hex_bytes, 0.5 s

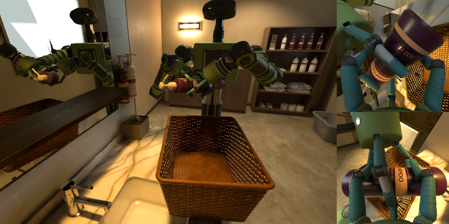R 112 184 679, 47 36 -80, -53 -61 -59, 83. L 100 202 696, -64 65 40, 76 61 23, 100. Camera 1357, 0 40 92, 100 1 0

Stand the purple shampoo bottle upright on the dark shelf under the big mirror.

7FD8068007FE7FA7F249A80A7FB656800800800000
